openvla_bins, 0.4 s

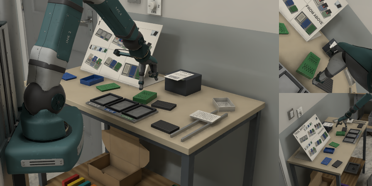R 39 -43 1533, 5 92 40, 57 -35 74, 69, tips 15 -11 123, 15 102 125, 6 44 75. Base. Camera 581, 0 -94 -35

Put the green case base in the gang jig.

119 130 140 116 114 124 183 128 128 128 128 128 128 128 128 128 128 128 128
